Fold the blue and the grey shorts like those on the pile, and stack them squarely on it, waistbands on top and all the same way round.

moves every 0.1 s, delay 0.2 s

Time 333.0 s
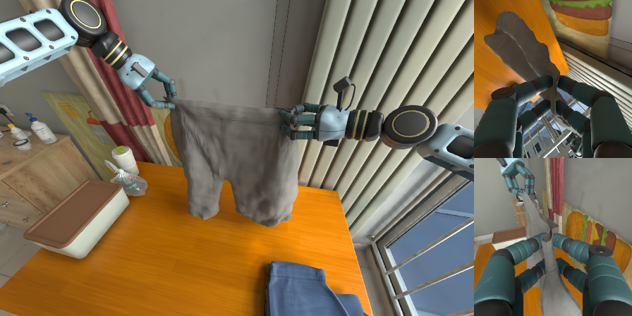C540 R530552349419520555556501583000t519490629i519504627m481507628r481492628e619549257 L453551373552582523554447565000t518509629i519493628m481491630r481507629e401525288 E508540

B463541509
B459546510
B459545509
B463541508
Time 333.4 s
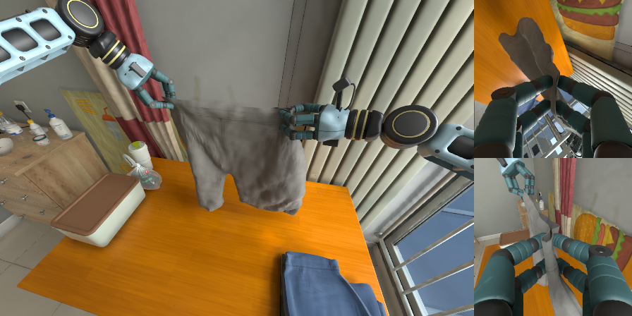C540 R529552349419520555556501583000t519490629i519504627m481507628r481492628e622549258 L452550372552582524554447565000t518509629i519493628m481491630r481507629e403525290 E508540

B470533506
B479523505
B490511502
B494504501
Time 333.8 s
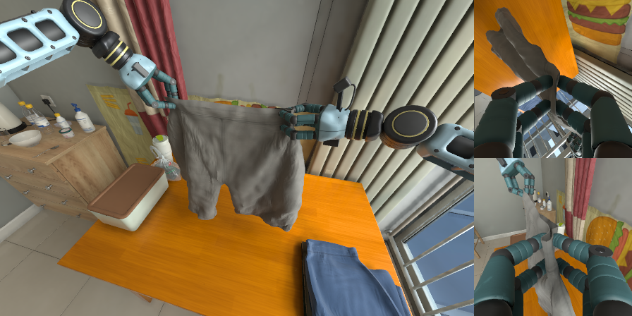C540 R530552350419521555556500583000t519490629i519504627m481507628r481492628e623550259 L453551373553582524554446565000t518509629i519493628m481491630r481507629e405525291 E508540

B491502500
B481503501
B472505502
B462508503
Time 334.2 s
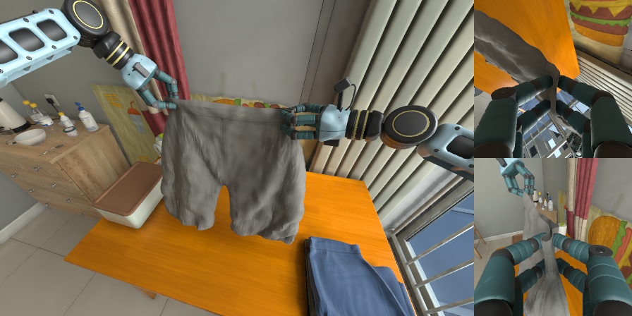C541 R530553350419520555556502583000t519490629i519504627m481507628r481492628e619549256 L453551373552582523554447565000t518509629i519493628m481491630r481507629e402525288 E508540

B454510503
B447511503
B442512504
B437513504
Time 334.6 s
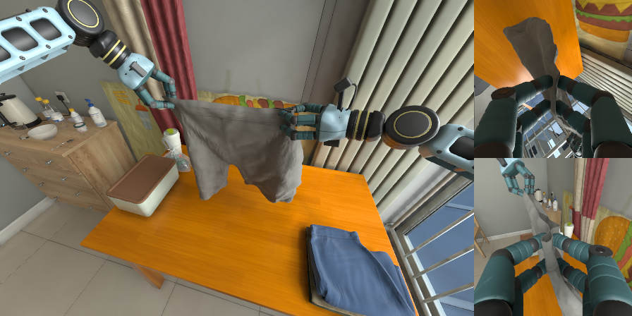C540 R530552349419520555556500583000t519490629i519504627m481507628r481492628e621549259 L453550372552582524554447565000t518509629i519493628m481491630r481507629e402525290 E508540

B433513504
B430514504
B428515505
B427515505
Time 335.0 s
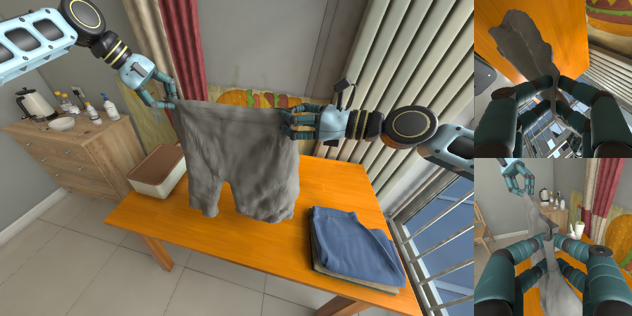C540 R530552349419520555556501583000t519490629i519504627m481507628r481492628e621549260 L453551372552582523554447565000t518509629i519493628m481491630r481507629e403525291 E508540

B427514505
B429514504
B432514504
B436513504
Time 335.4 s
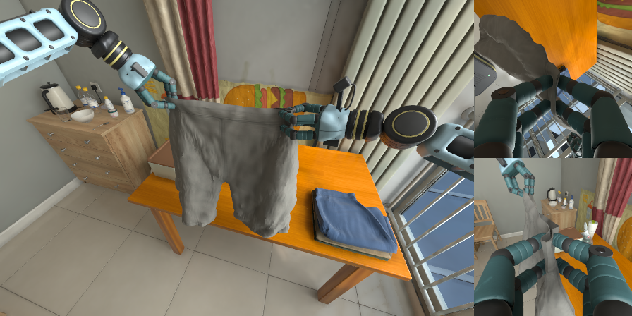C540 R530552350419520555556501583000t519490629i519504627m481507628r481492628e621549261 L453551373552582524554447565000t518509629i519493628m481491630r481507629e403525292 E508540

B441512504
B447511504
B454510503
B461508503
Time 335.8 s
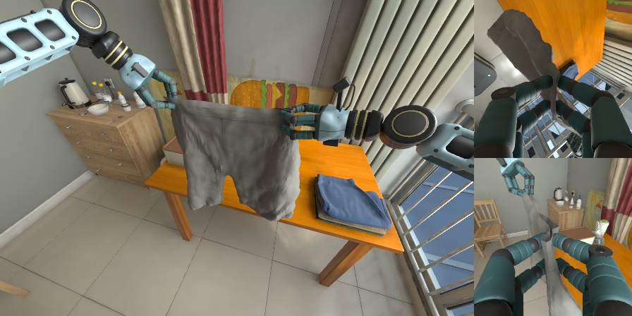C540 R530552350419520555556501583000t519490629i519504627m481507628r481492628e621549261 L453550373552582524554447565000t518509629i519493628m481491630r481507629e403525292 E508540

B469506502
B478504501
B487503500
hold
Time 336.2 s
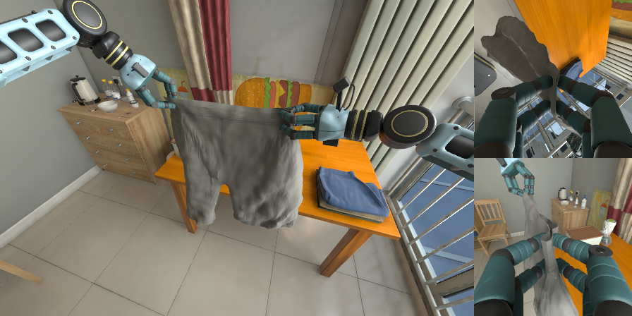C540 R530552350419520555556501583000t519490629i519504627m481507628r481492628e620550260 L453551373552582524554447565000t518509629i519493628m481491630r481507629e403525291 E508540

hold
hold
hold
hold
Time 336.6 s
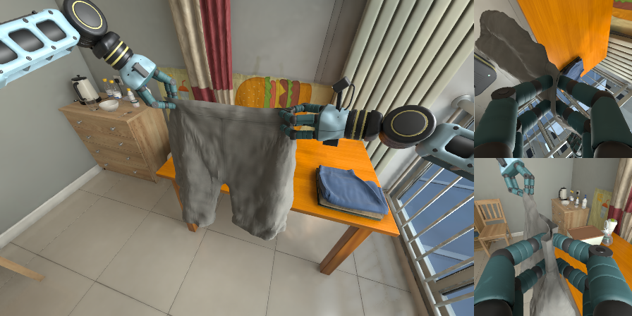C540 R530552350419520555556501583000t519490629i519504627m481507628r481492628e619549258 L453551373552582523554447565000t518509629i519493628m481491630r481507629e402525289 E508540

hold
hold
hold
hold
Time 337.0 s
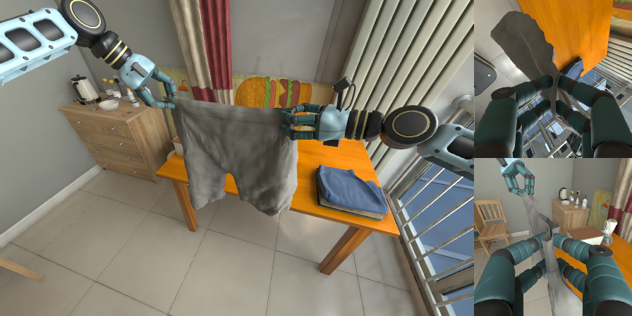C540 R530552349419520555556501583000t519490629i519504627m481507628r481492628e620549258 L453550373552582524554447565000t518509629i519493628m481491630r481507629e402525289 E508540

hold
hold
hold
L500498497
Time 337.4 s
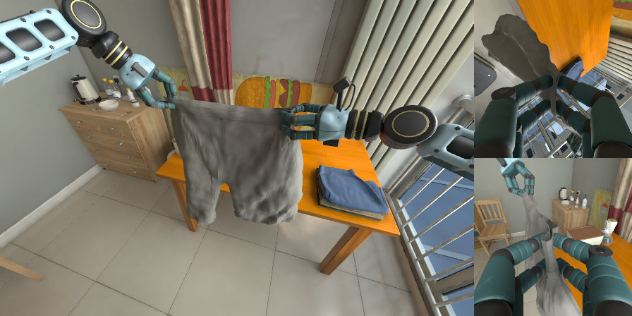C540 R530552350419520555556501583000t519490629i519504627m481507628r481492628e619549257 L453551373552582523554447565000t518509629i519493628m481491630r481507629e402525288 E508540

R500499498
hold
R500502498 L500501499
R500507498e499508501 L500506498e502508502
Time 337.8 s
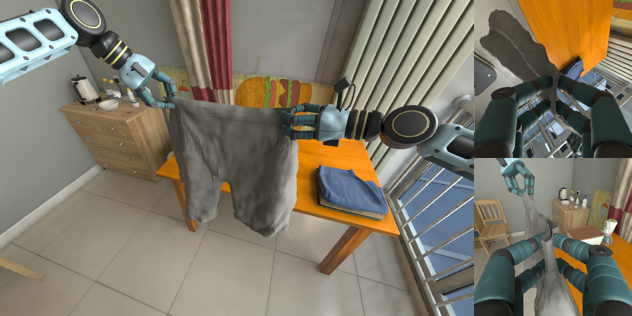C540 R530552350419520555556501583000t519490629i519504627m481507628r481492628e620549257 L453550373552582524554447565000t518509629i519493628m481491630r481507629e402525288 E508540

R501514498e499516501 L500513498e502515502
R501521498e499523502 L500521498e502523502
R501527499e499528501 L500528498e501527502
R500532499e500531501 L500533498e500530501
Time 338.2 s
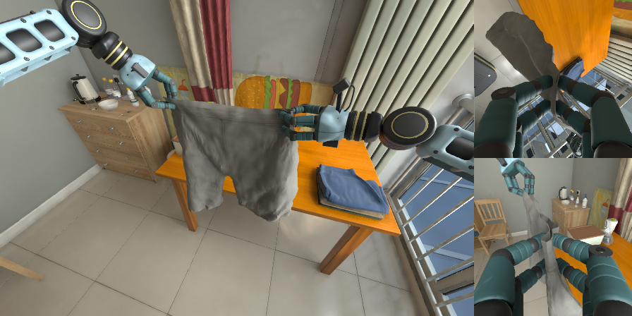C540 R530553349419520555556501583000t519490629i519504627m481507628r481492628e620549257 L453551373552582524554447565000t518509629i519493628m481491630r481507629e402524288 E508540

R500533498e500532501 L499533498e500531501
R500532498e500532501 L499531498e501531501
R500530498e500531501 L499529498e502531502
R501529498e499531501 L500529498e502531502
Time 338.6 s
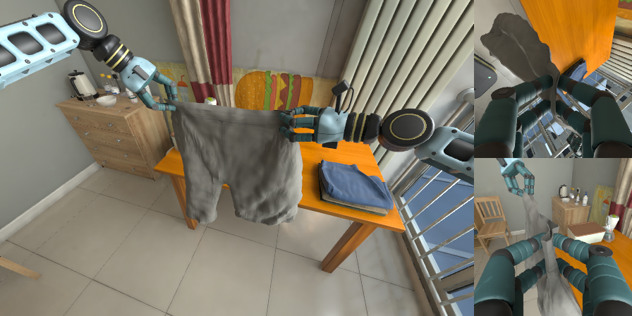C540 R530554350419520555556501583000t519490629i519504627m481507628r481492628e620549257 L453552373552582523554447565000t518509629i519493628m481491630r481507629e401524288 E508540

R501529498e499531501 L500529498e502531502
R501529498e499531501 L500529499e502531502
R500529498e499531501 L500529499e502530502
R500527498e499529501 L500527498e502529502
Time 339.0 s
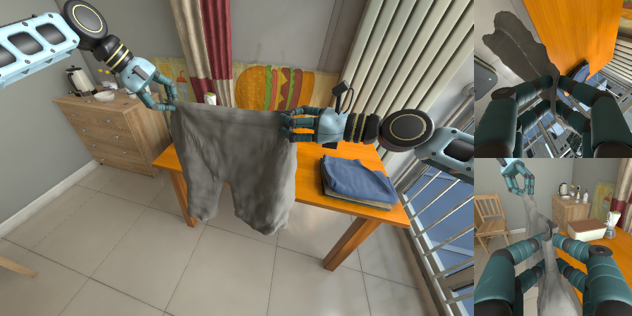C540 R530554350419520555556501583000t519490629i519504627m481507628r481492628e620549257 L453552373552582524554447565000t518509629i519493628m481491630r481507629e401524288 E508540

R500527498e499529501 L500527498e502529502
R501528498e499529501 L500528498e502529502
R501528499e499530501 L500527498e502529502
R501528499e499529501 L500527498e502529502
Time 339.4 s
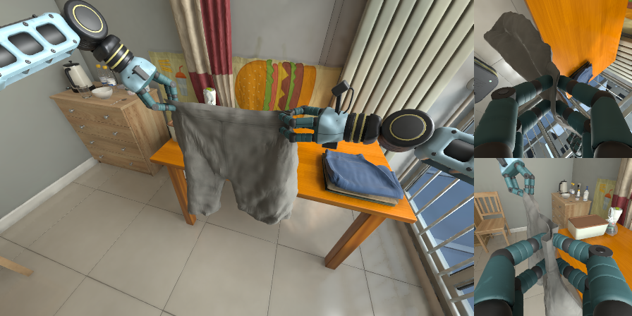C540 R530554349419520555556501583000t519490629i519504627m481507628r481492628e620549257 L453552373552582524554447565000t518509629i519493628m481491630r481507629e401524288 E508540

R500527499e499529502 L500527498e502529502
R500528498e499529501 L499528498e502529502
R500526498e499529501 L499526498e502529502
R500522498e499527501 L499522499e504527502
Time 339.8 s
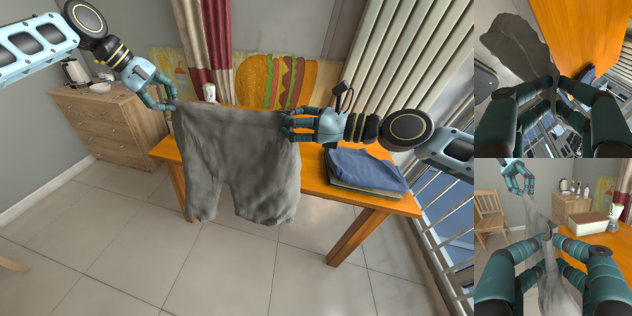C540 R530554350419520555556501583000t519490629i519504627m481507628r481492628e620549257 L453552373552582524554447565000t518509629i519493628m481491630r481507629e401524288 E508540

R501515498e499520501 L500515499e504521502
hold
L500502498
hold
